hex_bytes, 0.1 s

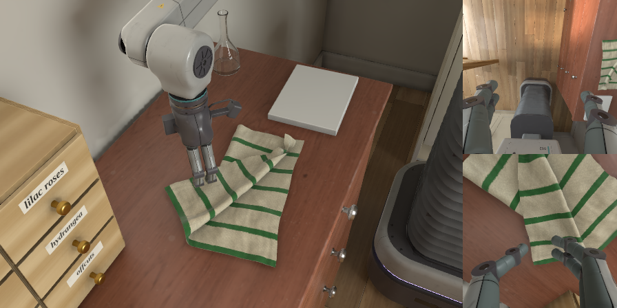R -85 581 541, 0 100 0, 34 0 -94, 36, tips 0 -27 145, 12 26 146, -12 26 147. L 399 276 345, 0 100 0, -89 0 45, 126, tips 0 75 145, 12 -74 147, -12 -74 147. Camera 634, -3 71 70, 100 4 0

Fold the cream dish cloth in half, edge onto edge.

7C4804841800800800B728008008008008008008008008007FC7FF7FD800800800000800800800800800800800800800
